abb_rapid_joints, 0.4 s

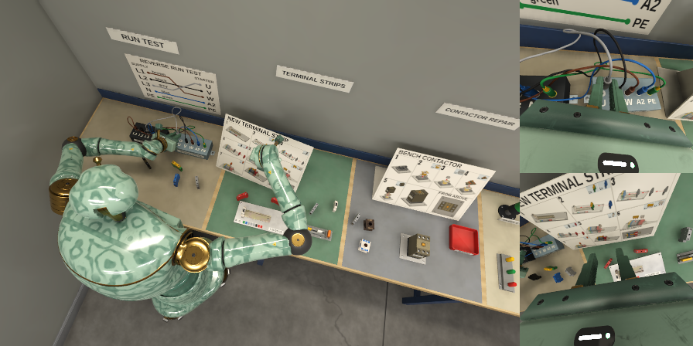R joints 109 65 -92 112 -119 94 -160, 490 -293 314, 36 13 -93, 3 -99 -13, 34. L joints 59 45 -82 114 28 -78 102, 544 178 120, 81 -5 -58, -6 -100 0, 13. Torso joints 393. Base. Camera -46 -451 1415, 40 13 -91, 38 -92 4
T_ROB_R: MoveAbsJ [108.8,64.9,-91.7,112.2,-118.6,93.6,-160.2], vmax, fine, tool0;
T_ROB_R: g_MoveTo 34.0;
T_ROB_L: MoveAbsJ [58.6,45.4,-81.8,113.8,28.2,-77.9,101.7], vmax, fine, tool0;
T_ROB_L: g_MoveTo 12.5;
Set_torso [393.0];
Set_base [0.0,0.0,0.0];

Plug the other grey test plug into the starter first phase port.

T_ROB_L: MoveAbsJ [58.9,44.9,-83.0,113.1,27.2,-77.5,102.7], vmax, fine, tool0;
T_ROB_L: g_MoveTo 0.2;
Set_base [0.2,0.2,0.0];
